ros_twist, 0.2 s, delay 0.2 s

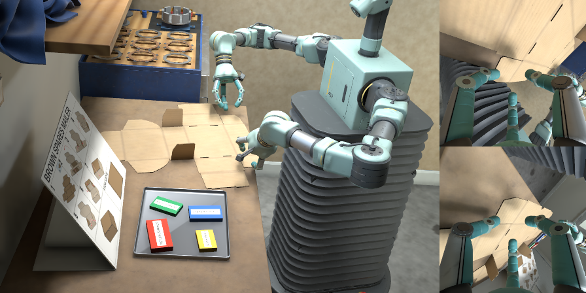R 422 -198 899, 0 65 -76, 0 76 65, 50, tips 0 -33 146, 28 17 147, -28 16 146. L 423 131 900, -1 -66 -75, 87 -38 32, 50, tips 0 33 147, 29 -17 147, -28 -16 147. Base. Camera 922 1489 1787, -24 -82 -52, -97 23 8

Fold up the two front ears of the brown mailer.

right_twist: {linear: {x: 0.000, y: 0.026, z: 0.000}, angular: {x: 0.03, y: -0.01, z: -0.04}}
right_gripper: {position: 0.050}
right_thumb: {thumb_x: 0.000, thumb_y: 0.000, thumb_z: 0.000}
right_index: {index_x: 0.000, index_y: 0.000, index_z: 0.000}
right_middle: {middle_x: 0.000, middle_y: 0.000, middle_z: 0.000}
left_twist: {linear: {x: -0.005, y: -0.024, z: -0.002}, angular: {x: 0.00, y: 0.00, z: 0.00}}
left_gripper: {position: 0.050}
left_thumb: {thumb_x: 0.000, thumb_y: 0.000, thumb_z: 0.000}
left_index: {index_x: 0.000, index_y: 0.000, index_z: 0.000}
left_middle: {middle_x: 0.000, middle_y: 0.000, middle_z: 0.000}
cmd_vel: {linear: {x: 0.000, y: 0.000}, angular: {z: 0.00}}
